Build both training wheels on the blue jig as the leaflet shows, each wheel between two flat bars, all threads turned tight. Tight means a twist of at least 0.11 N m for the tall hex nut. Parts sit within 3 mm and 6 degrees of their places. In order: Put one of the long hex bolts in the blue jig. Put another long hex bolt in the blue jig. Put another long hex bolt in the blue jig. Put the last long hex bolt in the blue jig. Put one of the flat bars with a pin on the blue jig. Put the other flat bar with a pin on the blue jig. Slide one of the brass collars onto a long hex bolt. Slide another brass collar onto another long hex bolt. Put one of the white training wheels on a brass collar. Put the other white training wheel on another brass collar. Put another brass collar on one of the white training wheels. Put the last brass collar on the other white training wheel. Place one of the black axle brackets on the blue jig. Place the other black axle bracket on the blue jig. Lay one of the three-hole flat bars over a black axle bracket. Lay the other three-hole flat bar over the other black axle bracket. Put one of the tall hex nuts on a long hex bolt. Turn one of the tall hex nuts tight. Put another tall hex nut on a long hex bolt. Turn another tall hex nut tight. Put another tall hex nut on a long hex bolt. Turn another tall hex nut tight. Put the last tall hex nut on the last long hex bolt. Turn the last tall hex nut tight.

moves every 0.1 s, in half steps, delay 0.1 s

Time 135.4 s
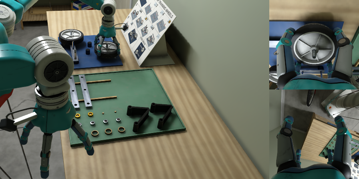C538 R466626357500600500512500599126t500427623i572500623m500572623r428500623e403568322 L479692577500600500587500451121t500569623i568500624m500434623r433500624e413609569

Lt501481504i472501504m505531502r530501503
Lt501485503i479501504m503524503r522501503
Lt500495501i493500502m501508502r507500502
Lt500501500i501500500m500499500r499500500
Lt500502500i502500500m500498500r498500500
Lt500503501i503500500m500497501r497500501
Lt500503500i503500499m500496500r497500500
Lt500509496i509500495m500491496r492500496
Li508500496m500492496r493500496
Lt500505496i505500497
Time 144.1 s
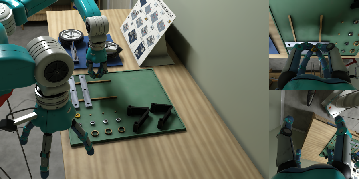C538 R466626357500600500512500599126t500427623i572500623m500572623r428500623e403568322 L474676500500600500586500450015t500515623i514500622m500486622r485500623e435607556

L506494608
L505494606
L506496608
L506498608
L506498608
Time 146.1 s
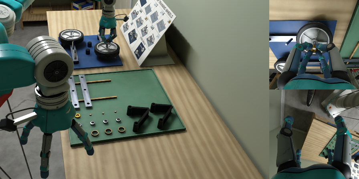C538 R466625357500600500512500599126t500427623i572500623m500572623r428500623e403568322 L479680577500600500586500450015t500514623i514500623m500486623r485500622e410606569

Li487501493m499513493r513501493
Li487501493m499513493r513501493
Li487501493m499513493r513501493
Li487501493m499513493r513501493
L498498501i487501494m499513494r513501494
L498504501i487501494m499513494r513501494
L499510498i487501494m499513494r513501494
L499512498i487501493m499513493r514501493
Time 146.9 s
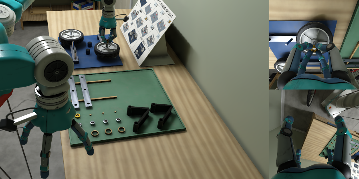C538 R466625357500600500512500599126t500427623i572500623m500572623r428500623e403568322 L479681577500600500586500450015t500514623i514500623m500486623r485500622e410606569

L499510498i487501493m499513493r514501493
L498508501i487501493m499513493r514501493
L498508501i487501493m499513493r513501493
Li487501493m499513493r513501493
Li487501493m499513493r514501493
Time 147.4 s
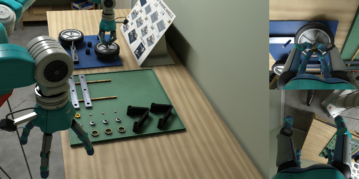C538 R466626357500600500512500599126t500427623i572500623m500572623r428500623e403568322 L479684577500600500586500450015t500514623i514500623m500486623r485500622e411607569

Li487501493m499513493r513501493
Li487501493m499513493r513501493
L498498501i487501493m499513493r513501493
L498508501i487502493m499513493r513501493
L497516500i487502493m499513493r513502493
L497516500i487502493m499513493r513502493
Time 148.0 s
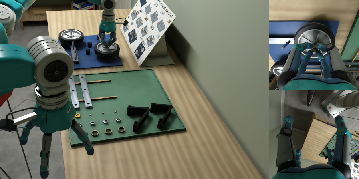C538 R466625357500600500512500599126t500427623i572500623m500572623r428500623e403568322 L479686577500600500586500450015t500514623i514500623m500486623r485500622e411607569

L500512500i487502493m499513493r513502493
L500506500i487502493m499513493r513502493
Li487502493m499513493r513502493
Li487502493m499513493r513502493
Li487502493m499513493r513502493
Lt500493496i490501495m499510495r510501495
Lt500498499i497500499m500503499r504500499
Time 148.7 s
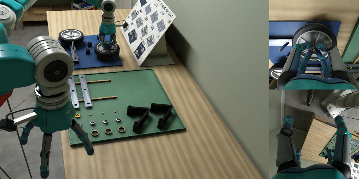C538 R466626357500600500512500599126t500427623i572500623m500572623r428500623e403568322 L479688577500600500586500450015t500514623i514500623m500486623r485500622e412608569

Lt500501500i501500500m500499500r499500500
Lt500502500i502500500m500498500r498500500
Lt500503500i503500500m500497500r497500500
Lt500504500i504500500m500496500r496500500
Lt500506500i507500500m500493500r493500500
Lt500505500r495500500
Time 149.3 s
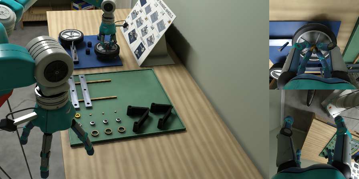C538 R466626357500600500512500599126t500427623i572500623m500572623r428500623e403568322 L479688577500600500586500450022t500518623i517500623m500482623r482500623e412608569

Lt500504500i505500500
hold
Lr499500500
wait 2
L497478500
L498458494t500501500i501500500m500499500r499500500
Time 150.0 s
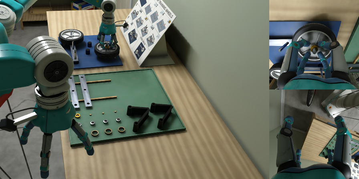C538 R466626357500600500512500599126t500427623i572500623m500572623r428500623e403568322 L479688577500600500586500450034t500524623i524500623m500477623r477500623e412608569

L494446475
L491448452
L487460425
L484474405
L482486396
